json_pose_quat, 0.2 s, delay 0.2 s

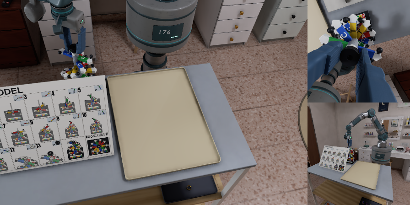R 409 -430 257, 0 0 -100, -54 -84 0, 29. Base. Camera 1182 -360 962, -57 19 -80, 21 97 8
{"arm": {"position": [0.409, -0.430, 0.257], "rotation": [0.000, 0.960, -0.280, 0.001], "gripper": 0.029}, "base": [0.000, 0.000, 0.000]}

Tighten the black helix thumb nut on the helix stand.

{"arm": {"position": [0.409, -0.431, 0.257], "rotation": [0.000, 0.960, -0.280, 0.000], "gripper": 0.040}}
